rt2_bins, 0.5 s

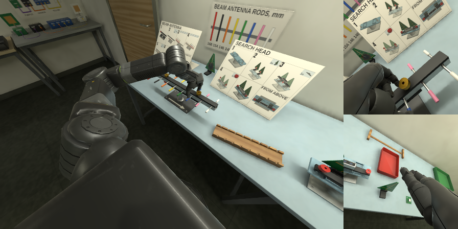R 297 -479 322, -8 -7 -99, 92 -39 -5, 30, tips 56 104 75, 27 143 97, 4 153 102, -18 144 97, -40 123 85. L 447 295 149, 0 1 -100, -99 13 0, 33, tips 15 -15 124, 13 -83 125, 7 -43 74, -10 -40 66, -21 -39 59. Base. Head 45 50. Camera 62 54 541, 42 45 -79, 70 -71 -3

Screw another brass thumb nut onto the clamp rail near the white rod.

0 129 127 128 128 128 128 177 128 128 128 128 128 128 128 128 128 128 128 128 128 128 128 126 115 128 128 128 128 169 128 128 128 130 132 128 128 128 128 128 128 128 128 128 128 128 128 128 128 128
